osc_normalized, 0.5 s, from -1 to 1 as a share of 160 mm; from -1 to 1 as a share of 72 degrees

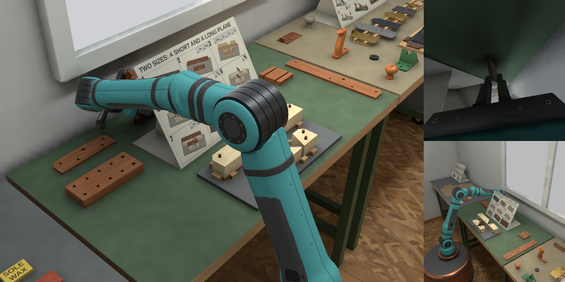R 657 -526 885, -39 -68 -62, 87 -50 0, 14. Base. Camera 183 705 1730, 17 -79 -60, -98 -21 -1

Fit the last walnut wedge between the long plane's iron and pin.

[-0.001, 0.314, 0.208, 0.001, 0.001, -0.004, 1.00, 0.000, 0.000, 0.000]
